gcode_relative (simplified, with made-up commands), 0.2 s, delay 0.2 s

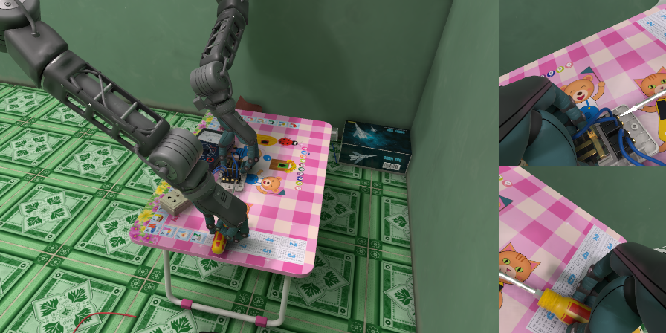R 515 -412 321, -19 3 -98, 94 30 -17, 22, tips 15 28 124, 24 64 126, 6 65 125, -10 42 56. L 423 -203 321, -9 -25 -96, -95 -28 16, 35, tips 15 -21 124, 21 -71 125, 4 -71 124, -12 -70 121. Base. Camera 812 -887 924, -36 71 -61, 88 47 3

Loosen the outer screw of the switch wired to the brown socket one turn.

T1 G91 G1 X-1.1 Y2.1 Z0.5 A0.0 B0.0 C0.0 S6.6
T2 G91 G1 X0.0 Y0.0 Z0.0 A0.0 B0.0 C0.0 S19.7
